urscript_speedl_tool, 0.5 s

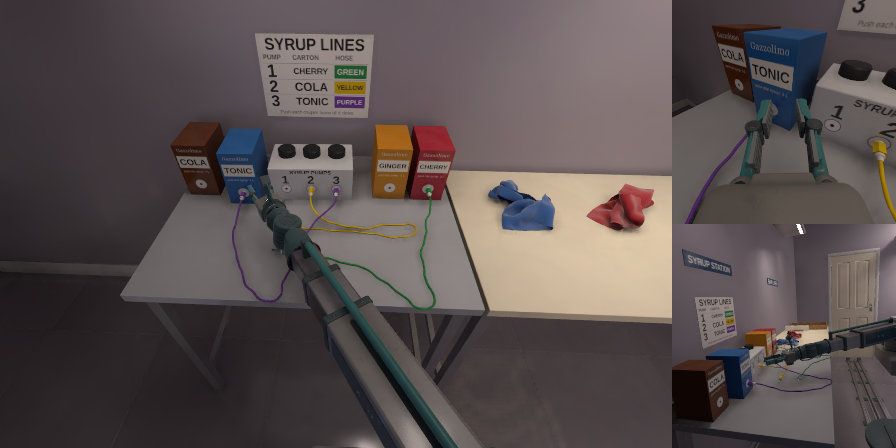R -232 570 737, -48 8 87, 87 -8 49, 30. Base. Head 2 44. Camera 1523, 0 70 72, 100 0 0

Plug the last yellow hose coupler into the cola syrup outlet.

speedl(in_tool([-0.024, 0.059, -0.073, 0.62, -0.18, -0.29]), a=5)
rq_move(174)
set_base([0.000, 0.000, 0.000])
set_head([0.00, 0.00])
